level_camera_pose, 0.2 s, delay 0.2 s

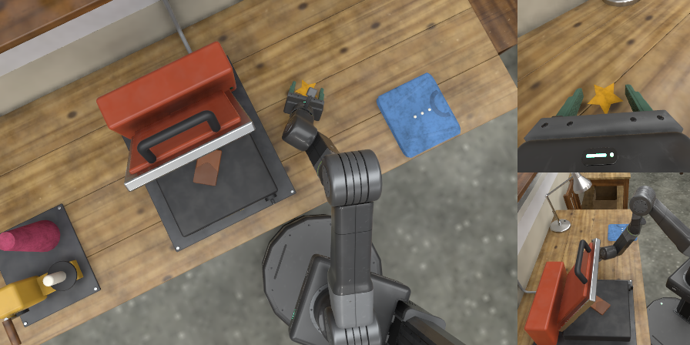R 140 1248 364, 19 64 74, 97 0 -25, 79. Camera 1281, -1 100 8, 100 1 0
R535812341519564574597500475079

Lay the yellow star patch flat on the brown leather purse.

R535817342519564574597500475079
